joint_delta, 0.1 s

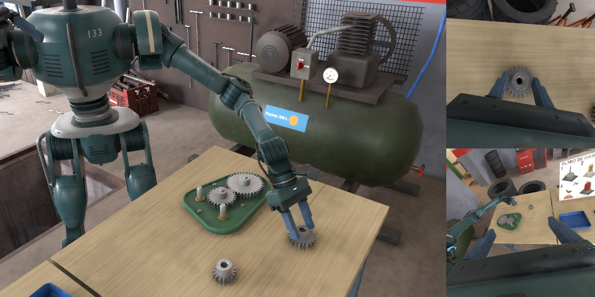R joints 76 42 -24 133 -89 87 37, 357 -84 469, 47 72 -50, 79 -60 -11, 110. L joints 46 48 -43 60 -136 56 35, 615 509 33, 49 23 -84, 45 -89 1, 49. Torso joints 431. Base. Camera 1238 142 671, -84 22 -50, 25 97 0

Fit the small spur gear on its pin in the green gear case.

L500499500500496502507460 B500500500
